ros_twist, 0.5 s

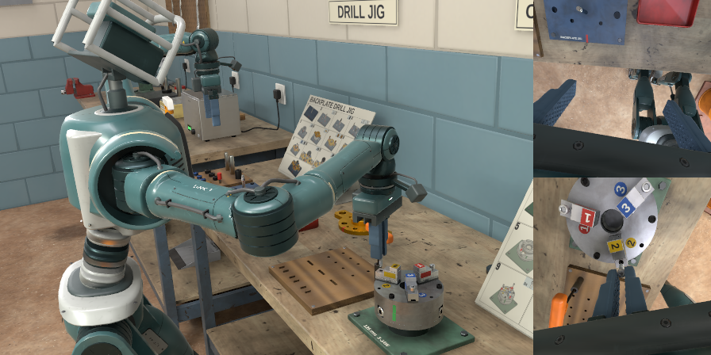R 462 -329 155, 0 0 -100, -77 -64 0, 9. L 269 318 312, 0 0 -100, 0 -100 0, 110. Base. Camera 48 -1234 628, 22 93 -31, 97 -25 -7

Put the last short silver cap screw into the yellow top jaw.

right_twist: {linear: {x: 0.001, y: 0.000, z: -0.011}, angular: {x: 0.01, y: -0.01, z: 0.00}}
right_gripper: {position: 0.000}
left_twist: {linear: {x: 0.000, y: 0.000, z: 0.000}, angular: {x: 0.00, y: 0.00, z: 0.00}}
left_gripper: {position: 0.110}
cmd_vel: {linear: {x: 0.000, y: 0.000}, angular: {z: 0.000}}
